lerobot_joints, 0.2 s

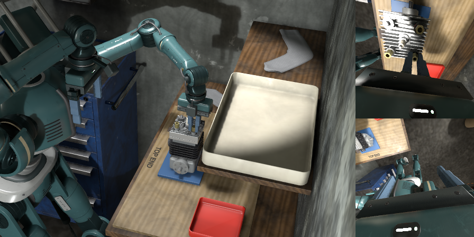R joints 164 32 -117 89 -31 110 -127, 311 -167 527, 0 0 -100, 0 -100 0, 110. L joints 114 42 -112 91 -73 84 -49, 504 223 219, 1 0 -100, 100 -7 1, 13. Torso joints 422. Base. Camera 799 -1071 1240, -21 77 -60, 96 29 3
{"right_j1.pos": 163.7, "right_j2.pos": 32.1, "right_j3.pos": -116.9, "right_j4.pos": 88.8, "right_j5.pos": -30.8, "right_j6.pos": 110.2, "right_j7.pos": -127.5, "right_grip.pos": 100, "left_j1.pos": 114.0, "left_j2.pos": 41.6, "left_j3.pos": -111.9, "left_j4.pos": 90.7, "left_j5.pos": -72.5, "left_j6.pos": 84.2, "left_j7.pos": -49.3, "left_grip.pos": 12, "t1.pos": 421.6, "forward.pos": 0.0, "left.pos": 0.0, "turn_left.pos": 0.0}

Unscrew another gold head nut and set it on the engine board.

{"right_j1.pos": 163.8, "right_j2.pos": 32.2, "right_j3.pos": -116.9, "right_j4.pos": 89.0, "right_j5.pos": -30.8, "right_j6.pos": 110.1, "right_j7.pos": -127.5, "right_grip.pos": 100, "left_j1.pos": 115.2, "left_j2.pos": 41.4, "left_j3.pos": -113.8, "left_j4.pos": 90.8, "left_j5.pos": -71.4, "left_j6.pos": 82.9, "left_j7.pos": -31.2, "left_grip.pos": 21, "t1.pos": 422.2, "forward.pos": 0.0, "left.pos": -0.1, "turn_left.pos": 0.0}
